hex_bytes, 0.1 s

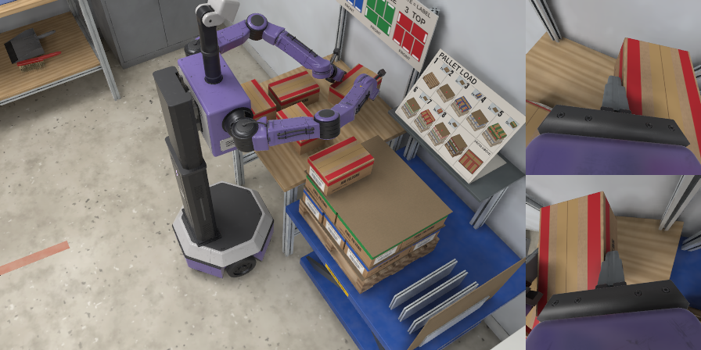R 447 1517 1580, 26 77 58, 79 17 -59, 0. L 351 1518 1706, 59 62 51, 68 -4 -74, 0. Base. Camera 1705, -1 80 60, 100 2 0

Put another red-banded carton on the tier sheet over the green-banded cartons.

8807D6760800800800FFF8AB80677B800800800FEA800800800
